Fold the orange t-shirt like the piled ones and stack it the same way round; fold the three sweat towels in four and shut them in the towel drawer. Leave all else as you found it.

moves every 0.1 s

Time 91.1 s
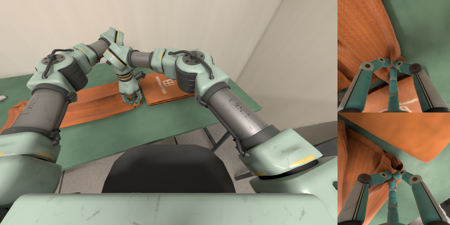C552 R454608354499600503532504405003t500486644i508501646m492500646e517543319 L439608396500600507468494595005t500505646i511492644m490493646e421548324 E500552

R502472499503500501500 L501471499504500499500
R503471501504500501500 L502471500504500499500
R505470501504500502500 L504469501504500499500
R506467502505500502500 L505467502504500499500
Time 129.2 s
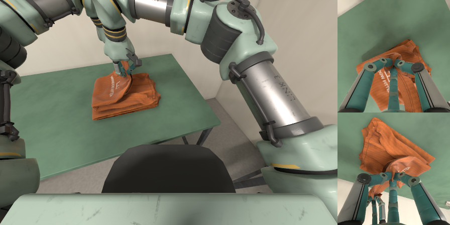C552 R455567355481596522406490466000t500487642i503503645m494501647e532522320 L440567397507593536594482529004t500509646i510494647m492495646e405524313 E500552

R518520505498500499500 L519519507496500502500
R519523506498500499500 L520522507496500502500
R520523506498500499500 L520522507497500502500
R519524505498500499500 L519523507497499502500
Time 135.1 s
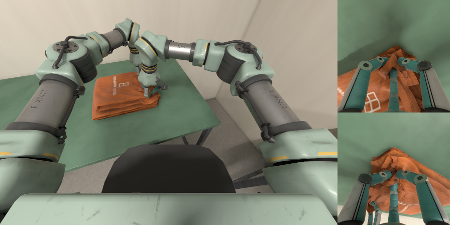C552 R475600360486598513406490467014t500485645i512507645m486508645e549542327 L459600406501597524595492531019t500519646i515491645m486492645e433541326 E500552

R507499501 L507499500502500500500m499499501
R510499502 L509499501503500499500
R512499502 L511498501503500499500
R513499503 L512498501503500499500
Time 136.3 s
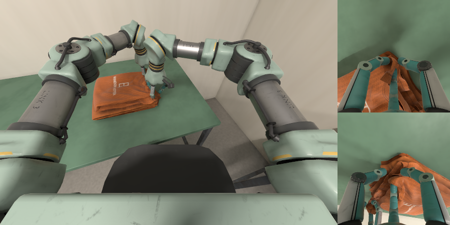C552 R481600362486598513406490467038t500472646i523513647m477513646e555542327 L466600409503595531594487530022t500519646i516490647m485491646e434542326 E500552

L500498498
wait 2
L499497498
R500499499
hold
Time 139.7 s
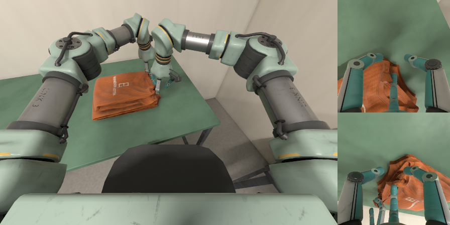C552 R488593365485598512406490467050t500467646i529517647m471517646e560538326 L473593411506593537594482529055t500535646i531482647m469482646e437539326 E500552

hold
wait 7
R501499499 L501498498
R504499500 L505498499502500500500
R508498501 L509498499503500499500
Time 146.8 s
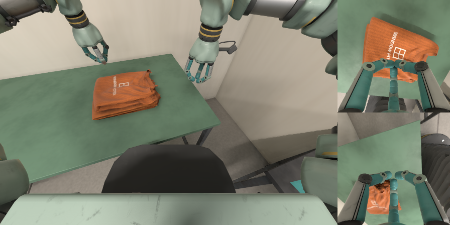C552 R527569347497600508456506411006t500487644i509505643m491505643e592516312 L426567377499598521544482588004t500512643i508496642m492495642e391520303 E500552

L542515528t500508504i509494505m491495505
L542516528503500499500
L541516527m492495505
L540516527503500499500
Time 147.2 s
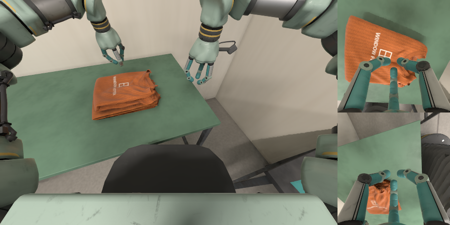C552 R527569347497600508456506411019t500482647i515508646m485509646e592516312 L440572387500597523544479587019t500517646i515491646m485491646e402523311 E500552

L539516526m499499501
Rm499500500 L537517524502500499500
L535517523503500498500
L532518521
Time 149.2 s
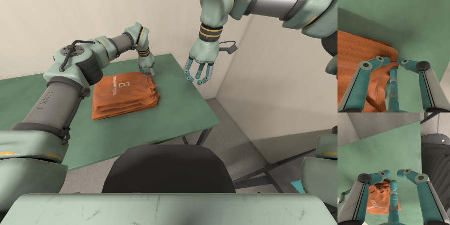C552 R527569347497600508456506411019t500482647i516509646m484509647e592516311 L470602407503595530543472586020t500518646i516491646m485491647e435544326 E500552

L502504499501500500500
hold
hold
L500500498i500499501
L500496498
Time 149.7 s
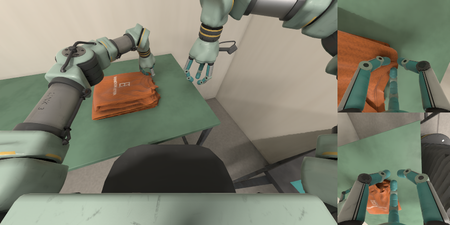C552 R527568347497600508456506411019t500482647i516509646m484509647e592516312 L470603408503595530543472585020t500518646i516491646m485491647e436545327 E500552

R499499500 L501490497501501499500
R496500502 L502482497i500499501m499500500
R492501505 L503474497
R484504510 L504470496501500500500
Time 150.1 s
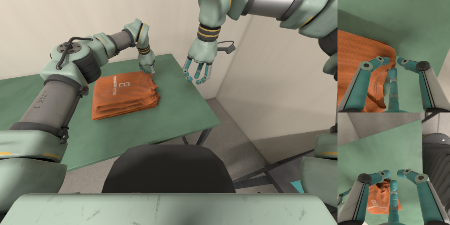C552 R526569348497600508456506411019t500482647i516509646m484509647e591516312 L471597407504595531544471585021t500518646i516490647m484491647e435542326 E500552

R476506515 L503470495
R469509521 L499473493i500501499
R463511524 L494476491499500501500
R458513527 L486478488498500501500
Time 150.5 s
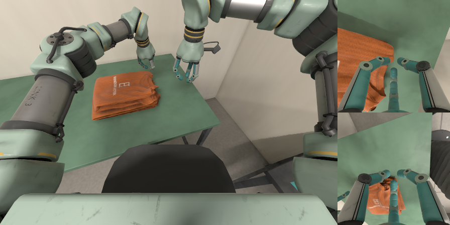C552 R516572355497600507456505410019t500482647i516509646m484509647e581517317 L471589405503595531544471585020t500518646i516491646m484491647e434536325 E500552

R456514527500500500500 L480479484497500501500
R456515526 L472479480497499501500
R457515524 L467479477496499501500
R460514520 L461479474
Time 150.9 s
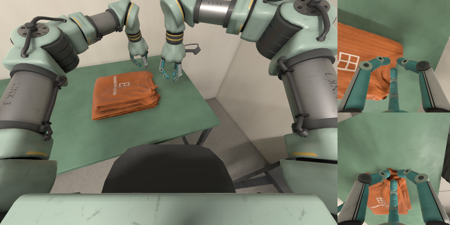C552 R502577364497600507456505410019t500482647i516509646m484509647e565521322 L462582399501596528544474586020t500518646i516491646m484491647e426531323 E500552

R464514516 L457480472496500501500
R469513510500500500500 L454480470
R472513506 L453481469496500501500
R474513503 L452482469497500502500
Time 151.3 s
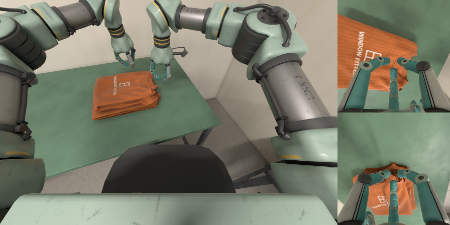C552 R491582368498600506456505410019t500482647i516509646m484509647e552525324 L447576390501597525544477587020t500518646i516491646m484491647e411526316 E500552

R474513502499500500500 L452483470496500502500
R475513502 L454484471
R476513501 L457485472496500501500
R478512500500500499500 L461487475496500501500
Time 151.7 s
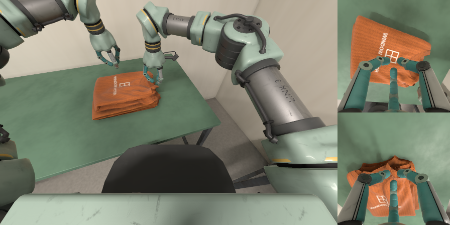C552 R483587369498600505456504410019t500482647i516509646m484509647e542528324 L432572381499598521544481588020t500518646i516491646m484491647e398522308 E500552

R481511499499500499500 L465488477496500502500
R484509499 L471489481497500502500
R488507499 L478491485497500502500
R493503499 L487493490
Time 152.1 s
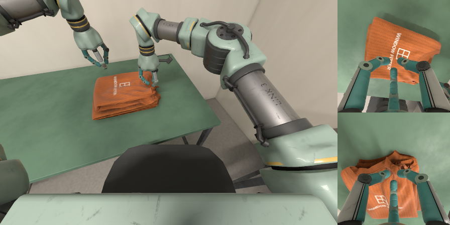C552 R477590369499600504456503410019t500482647i516509646m484509647e534531323 L422569375498598518545485588020t500518646i516491646m484491647e392520303 E500552

L494496494
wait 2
L501498499
hold
R501502498
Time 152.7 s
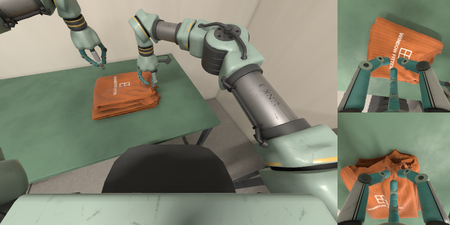C552 R477591369499600504456503410019t500482647i516509646m484509647e533532323 L421569375497598517545486588020t500518646i516491646m484491647e391520302 E500552

R502507498
R504513499
R505518499
R506521499
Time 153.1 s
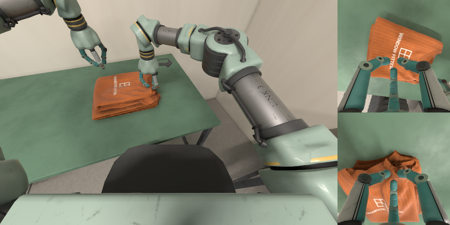C552 R477595369499600504456503410019t500482647i516509646m484509647e534534324 L421568375497598517545486588020t500518646i516491646m484491647e391520302 E500552

R505521499
R505519499
R504515498
R503510498
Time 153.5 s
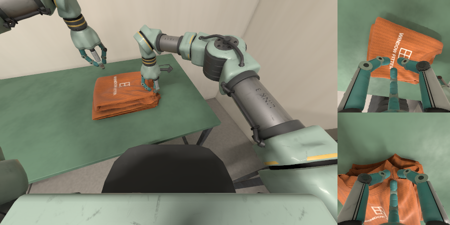C552 R478601370499600504456503410019t500482647i516509646m484509646e536538325 L421568375497598517545486588020t500518646i516491646m484491647e391520302 E500552

hold
hold
hold
R502497499m500501500
R502493499
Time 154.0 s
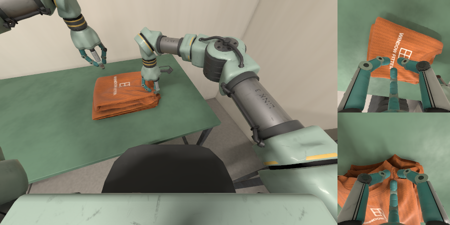C552 R479602369499600504456503410019t500482647i516509646m485509646e536539325 L421568375497598517545486588020t500518646i516491646m484491647e391520302 E500552

R503485498
R503478497
R504472497
R504470497
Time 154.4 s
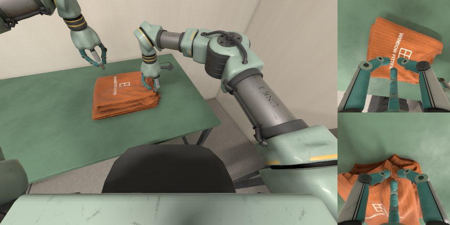C552 R479597369499600504456503410019t500482647i516509646m485509646e537535324 L421569375497598517545486588020t500518646i516491646m484491647e391520302 E500552

R506471496
R510474494
R516476492
R522477488501500501500
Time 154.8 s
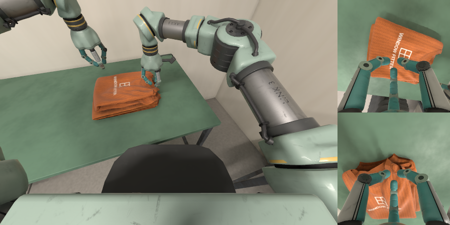C552 R482588368499600504456503410019t500482647i516509646m485509646e540529324 L421568375497598517545486588020t500518646i516491646m484491647e391520302 E500552

R529477486
R535477483
R540478481501500500500
R543478479e547489496
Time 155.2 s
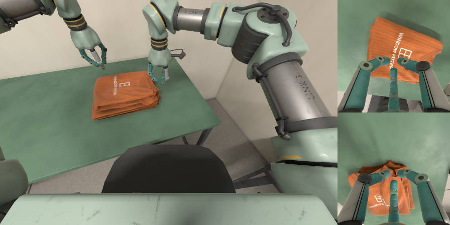C552 R492581364498600506456504410019t500482647i516509646m485509646e554523323 L421568375497598517545486588020t500518646i516491646m484491647e391520302 E500552

R545479478501500500500e550490493
R547480478
R547481478501500500500
R546482478
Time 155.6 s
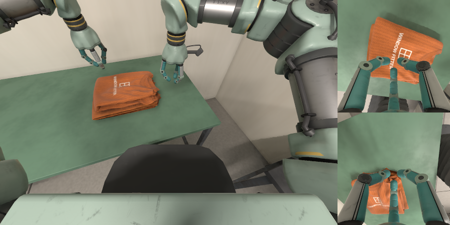C552 R506575357498600507456505411019t500482647i516509646m485509646e570519320 L421568375497598517545486588020t500518646i516491646m484491647e391520302 E500552

R543483479501500501500
R539485481
R534487484
R528489487501500500500
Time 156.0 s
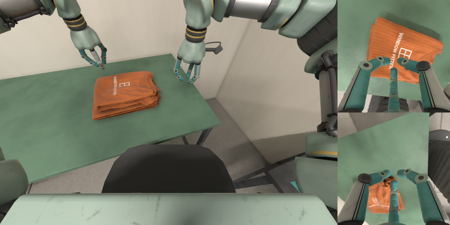C552 R519570351497600508456506411019t500482647i516509646m485509646e584517316 L421568375497598517545486588020t500518646i516491646m484491647e391520302 E500552

R520492490
hold
hold
hold
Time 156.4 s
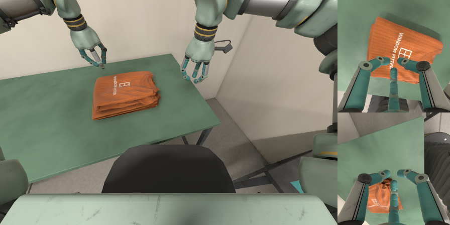C552 R524568349497600509456507411019t500482647i516509646m485509646e589516313 L421568375497598517545486588020t500518646i516491646m484491647e391520302 E500552

hold
L504504497499497499500t500509500i507495500m493496500
L509509495498495499500t500517500i515491500m486492500
L513514492497493499500t500515500m487492500
L516517491497493499500t500509500
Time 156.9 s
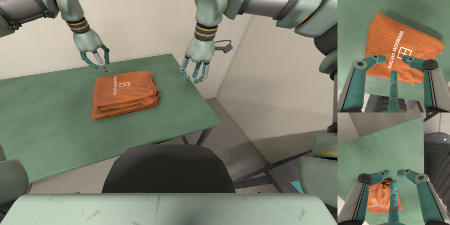C552 R524568349497600509456507411019t500482647i516509646m485509646e589516313 L423571374497599515541487591047t500532647i527484646m473485647e391521303 E500552

L519520490496492498500
L520522489497492498500
L521524489497492498500
L520525489497493499500
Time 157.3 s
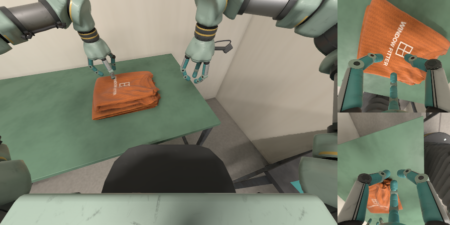C552 R524568349497600509456507411019t500482647i516509646m485509646e589516313 L429578371498599511532490594055t500535647i530482646m470482647e392524305 E500552

L519525489496493499500
L518524490496493498500
L515523492497492498500
L512522494497493498500
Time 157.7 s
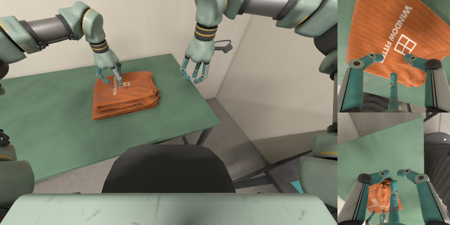C552 R524568349497600509456507411019t500482647i516509646m485509646e589516313 L434587368499600507524494597055t500536647i531482646m470482647e393529307 E500552

L508521496498495499500
L506520498
L504520499
L503520499
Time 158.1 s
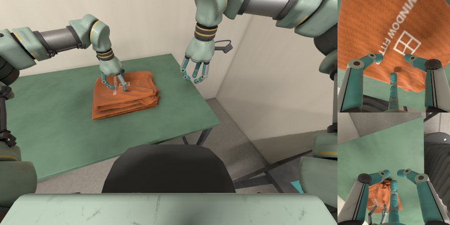C552 R524568349497600509456507411019t500482647i516509646m485509646e589516313 L437594367499600505520495598055t500536647i531482646m470482647e393533309 E500552

L503519498
L502517498
L502513498
L501509499m499500500
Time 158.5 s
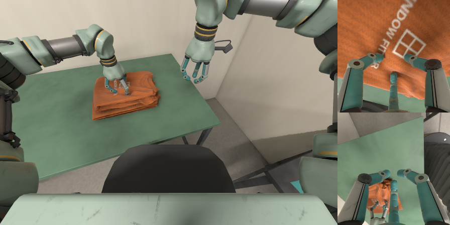C552 R524568349497600509456507411019t500482647i516509646m485509646e589516313 L437600367499600505520495598054t500535647i530482646m470483646e393537309 E500552

L501505499
L501502499
L501497499
L501492499m498499501
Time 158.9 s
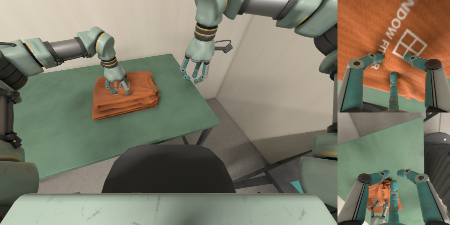C552 R524568349497600509456507411019t500482647i516509646m485509646e589516313 L437601367500600505520495598054t500535647i530483646m471483646e393537309 E500552

L501484499i501499501m497499501
L501477499
L500473499m498499500
R501498498 L500472498m500499500
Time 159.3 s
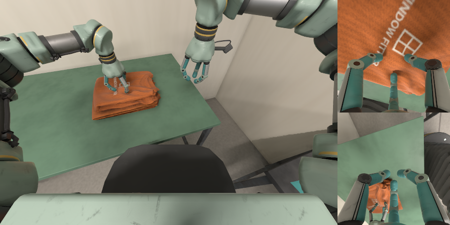C552 R524568349497600509456507411019t500482647i516509646m485509646e589516313 L438596367499600505520495598056t500535647i531482647m468482647e393534309 E500552

L496473497500498500500i499501500m501500500
L491474495501497500500
L482475492501496500500
L474475488501496500500
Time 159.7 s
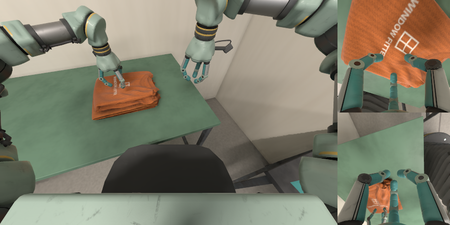C552 R524568349497600509456507411019t500482647i516509646m485509646e589516313 L435587366499600506517494598055t500535647i531482647m469482647e392529307 E500552

L465475484501496500500
L458475481501496500500
L452475480501495500500
L450475479501495500500
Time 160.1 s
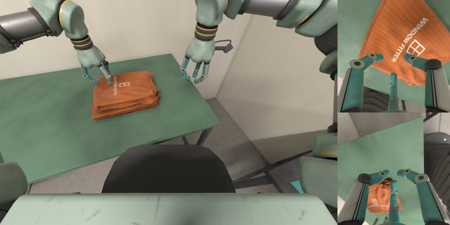C552 R524568349497600509456507411019t500482647i516509646m485509646e589516313 L422580361499600507513493599055t500535647i531482647m469482647e383526298 E500552

L449477478501495500500
L450478478501496500500
L453480479501496500500
L458482481501496500500
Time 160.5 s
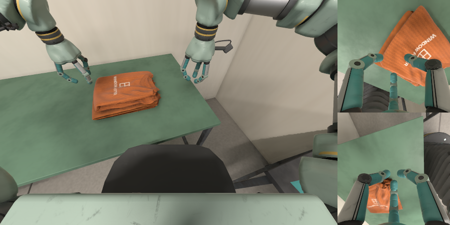C552 R524568349497600509456507411019t500482647i516509646m485509646e589516313 L406573354499600508507492599055t500535647i531482647m469482647e375524287 E500552

L465485484501496500500
L473487488501496500500
L483491492501497501500
hold
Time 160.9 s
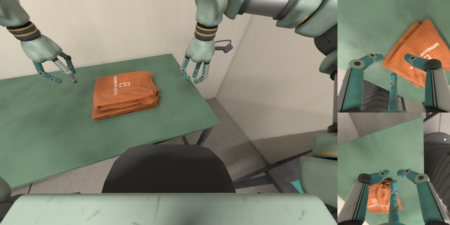C552 R524568349497600509456507411019t500482647i516509646m485509646e589516313 L395569350499600510503490599055t500535647i531482647m469482647e370524280 E500552

hold
hold
hold
R501497499 L501497499
R501491499e498493502 L501491499e501495503
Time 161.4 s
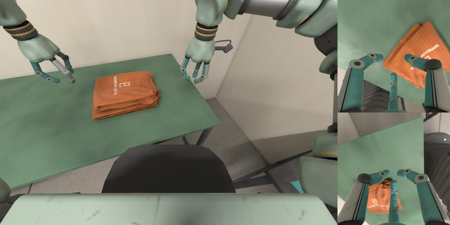C552 R524568349497600509456507411019t500482647i516509646m485509646e589516313 L394568350499599510502490599055t500535647i531482647m469482647e370524280 E500552

R501482499e498485502 L501482499e501486503
R501473499e498476501 L501472499e501477503
R501467498e497471500 L501466498e502471503
R501468498e498472501 L501467498e502471503
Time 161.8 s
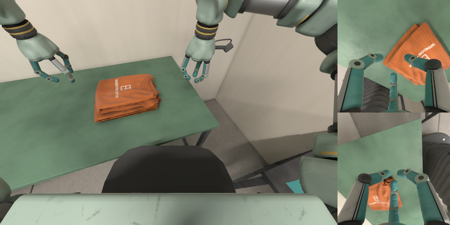C552 R524567349497600509456507411019t500482647i516509646m485509646e589515313 L394568350499599510502490599055t500535647i531482647m469482647e370524280 E500552

R501468499e498472501 L501468499e502471503
R501470499e498473501 L501470499e502471503
R501472499e498473501 L501471499e502473503
R501474499e498475502 L501473499e501474503
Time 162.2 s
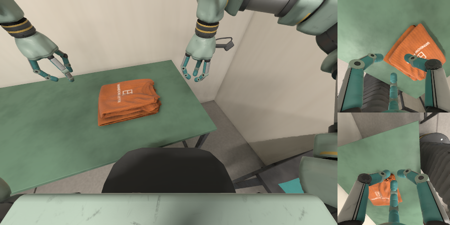C552 R524566349497600509456507411019t500482647i516509646m485509646e589515313 L394567350499599510502490599055t500535647i531482647m469482647e370524280 E500552

R501479499e499478503 L501478499e500477503
Le500485503
R501494499
hold
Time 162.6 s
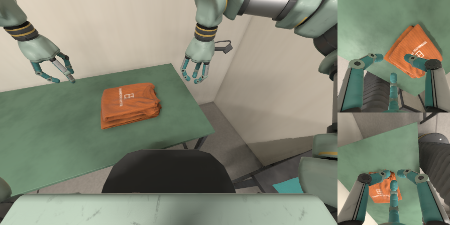C552 R524569349497600509456507411019t500482647i516509646m485509646e589516313 L394569350498599510502490599055t500535647i531482647m469482647e370525280 E500552

R501498499
hold
hold
R501498498 B500502501
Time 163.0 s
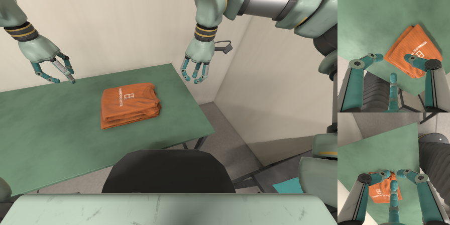C552 R524569349497600509456507411019t500482647i516509646m485509646e589516313 L394569350498599510502490599055t500535647i531482647m469482647e370525280 E500552

B498507502
B497514505
B495521508
B493528511
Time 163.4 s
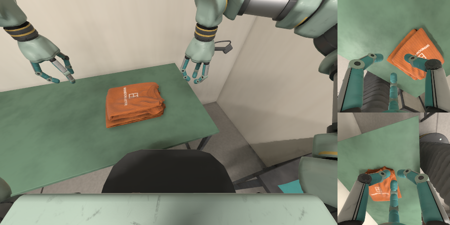C552 R524569349497600509456506411019t500482647i516509646m485509646e590516313 L394569350498599510502490599055t500535647i531482647m469482647e370525280 E500552

B491536513
B490542516
B488547518
B487552520
